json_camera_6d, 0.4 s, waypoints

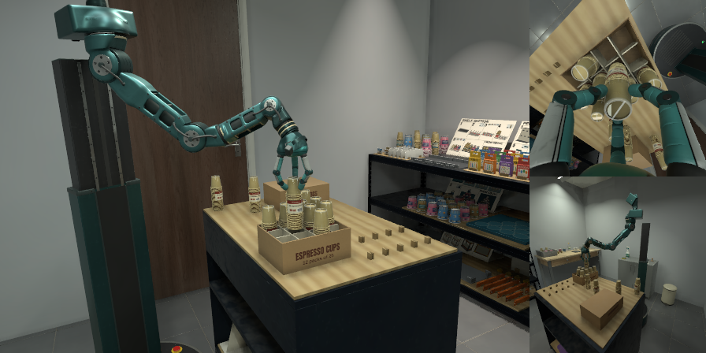R 90 24 1162, 5 98 22, -76 -11 64, 37, tips 0 -26 152, 23 13 153, -24 14 152. Base. Camera 534, -5 -97 -22
{"arm": {"position": [0.090, 0.024, 1.162], "rotation": [-0.649, 0.193, -0.736, -0.759, -0.106, 0.642], "gripper": 0.037, "thumb": [0.000, -0.026, 0.152], "index": [0.023, 0.013, 0.153], "middle": [-0.024, 0.014, 0.152]}, "base": [0.000, 0.000, 0.000]}

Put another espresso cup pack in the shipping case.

{"arm": {"position": [0.089, 0.031, 1.164], "rotation": [-0.649, 0.193, -0.736, -0.759, -0.106, 0.642], "gripper": 0.022, "thumb": [0.000, -0.017, 0.149], "index": [0.011, 0.006, 0.148], "middle": [-0.013, 0.007, 0.148]}, "base": [0.000, 0.000, 0.000]}
